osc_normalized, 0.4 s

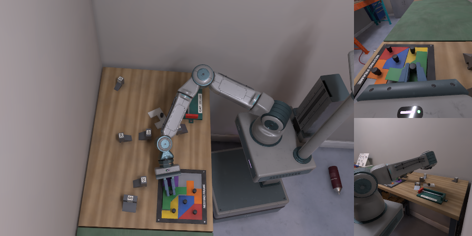R 579 219 33, -3 86 -50, 100 0 -5, 17. Base. Camera 767 687 1581, -16 -47 -87, -98 19 8

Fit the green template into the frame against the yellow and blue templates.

[0.012, -0.018, -0.031, -0.030, -0.012, 0.001, 1.00, 0.000, 0.000, 0.000]
